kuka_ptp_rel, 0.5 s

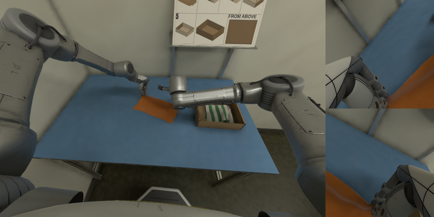R joints 73 34 -89 106 45 -86 114, 637 -39 860, -10 3 -99, 93 -35 -10, 0, tips 16 37 133, 24 49 134, 8 49 134, -11 51 132. L joints 95 46 -134 75 -32 12 158, 723 180 859, -12 0 -99, -87 48 10, 0, tips 16 -35 133, 24 -47 133, 7 -48 133, -11 -52 132. Torso joints 719. Base. Head 5 50. Camera 134 7 1413, 64 6 -77, 9 -100 0

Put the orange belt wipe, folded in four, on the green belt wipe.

R: PTP_REL {A1 -1.98, A2 -1.21, A3 -0.73, A4 -7.25, A5 -0.31, A6 5.60, A7 -3.87}
L: PTP_REL {A1 -2.43, A2 -6.83, A3 -2.39, A4 -8.69, A5 2.64, A6 1.41, A7 1.66}
L: SET_thumb({thumb_x 0.2, thumb_y 0.1, thumb_z 0.0})
